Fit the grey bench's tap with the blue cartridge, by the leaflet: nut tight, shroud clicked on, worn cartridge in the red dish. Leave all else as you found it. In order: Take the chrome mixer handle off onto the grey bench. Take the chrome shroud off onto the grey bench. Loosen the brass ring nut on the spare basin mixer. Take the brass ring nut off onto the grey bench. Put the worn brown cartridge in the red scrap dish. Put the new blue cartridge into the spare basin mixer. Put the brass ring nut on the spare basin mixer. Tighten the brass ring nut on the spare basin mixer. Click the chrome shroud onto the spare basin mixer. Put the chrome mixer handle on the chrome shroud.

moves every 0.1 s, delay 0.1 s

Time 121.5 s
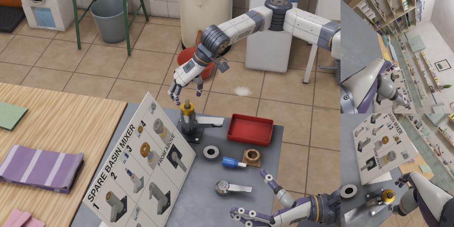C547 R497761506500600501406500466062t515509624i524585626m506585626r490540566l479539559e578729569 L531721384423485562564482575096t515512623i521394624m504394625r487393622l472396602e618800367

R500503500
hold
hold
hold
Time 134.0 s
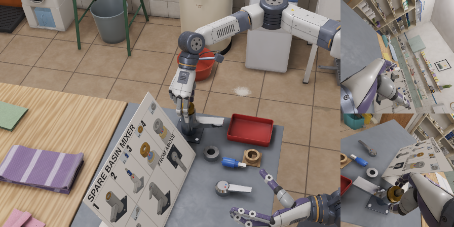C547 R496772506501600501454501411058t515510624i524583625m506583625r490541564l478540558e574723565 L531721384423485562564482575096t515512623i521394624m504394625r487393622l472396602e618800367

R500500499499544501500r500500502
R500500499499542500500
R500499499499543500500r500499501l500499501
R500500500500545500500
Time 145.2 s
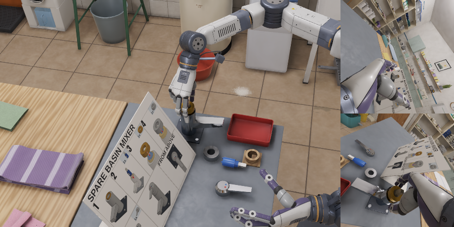C547 R496772505501600501451501413058t515510624i524583626m506583626r490540564l478540558e575722566 L531721384423485562564482575096t515512623i521394624m504394625r487393622l472396602e618800367

R499499499500543500500e509484508
R499500499500543500500
R500500499500544501500l501499501
R501500500500546501500
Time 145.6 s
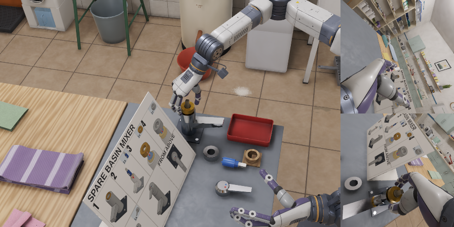C547 R496772505501600500410501456058t515510624i524583626m506583626r490540566l478540559e579717570 L531721383423485562564482575096t515512623i521394624m504394625r487393622l472396602e618800368

R500499500500549500500
R499500500500552500500
R498500499500556500500
R499500499501557500500e470497462
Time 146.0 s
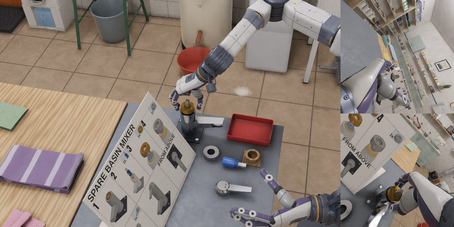C547 R496772505500600499402501522058t515510624i524583626m506583626r490540566l479539560e575715566 L531721384423485562564482575096t515512623i521394624m504394625r487393622l472396602e618800368

R499500500501558500500
R500500500501558499500e472498455
R500500500501558499500e473499451
R501501499501558498500e478489450
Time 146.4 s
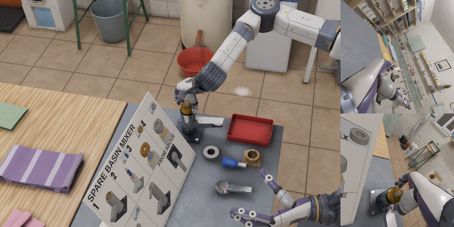C547 R496772505499600499446500584058t515510624i524583626m506583626r490540566l479539560e563715551 L531721383423485562564482575096t515512623i521394624m504394625r487393622l472396602e618800367

R502502499500558498500e482480448
R501500500501557499500e486476447
R500498500501557499500e490485450
R500498500500558500500e489499454
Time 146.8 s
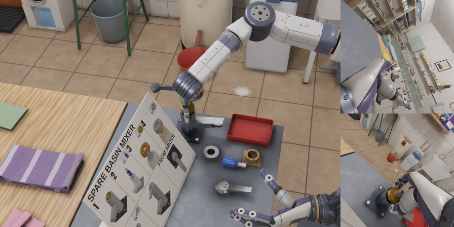C547 R496772505500600500521500598058t515511624i524583626m506583626r490540566l479539560e555708532 L531721383423485562564482575096t515512623i521394624m504394625r487393622l472396602e617800367

R500499499500551500500t500509500i500491500m500490500e493509465
R500500500500533500500t500512500i500488500m500488500
R500500500500514500500t500512500i500488500m500488500
R501500500500501500500t500499500m500498500
